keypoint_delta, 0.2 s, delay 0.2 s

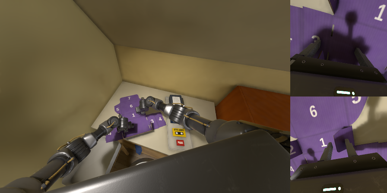R -46 828 472, -18 95 24, 95 11 28, 40. L -169 859 324, -6 98 20, 96 0 29, 110. Base. Camera 875, 0 78 63, 100 0 0

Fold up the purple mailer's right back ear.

R523493548557514482508501467 L500510501501500500501501501 B500500500
